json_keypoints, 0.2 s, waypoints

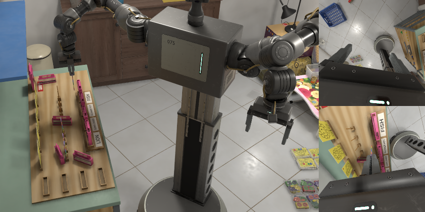R 97 -663 253, 0 0 -100, -69 72 0, 3. L 408 433 572, 0 0 -100, 0 -100 0, 110. Base. Camera 1414 578 1439, -69 -37 -62, -49 87 2
{"right": {"points": [96.7, -662.8, 372.6, 104.9, -671.1, 252.6, 88.9, -654.6, 252.6]}, "left": {"points": [408.2, 432.7, 692.2, 408.3, 367.7, 572.2, 408.2, 497.7, 572.2]}, "base": [0.0, 0.0, 0.000]}

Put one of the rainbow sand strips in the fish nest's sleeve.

{"right": {"points": [71.8, -676.1, 373.4, 77.6, -683.8, 253.4, 63.6, -669.6, 253.5]}, "left": {"points": [408.9, 433.0, 691.9, 409.0, 368.0, 571.9, 409.0, 498.0, 571.9]}, "base": [0.1, 0.0, 0.000]}
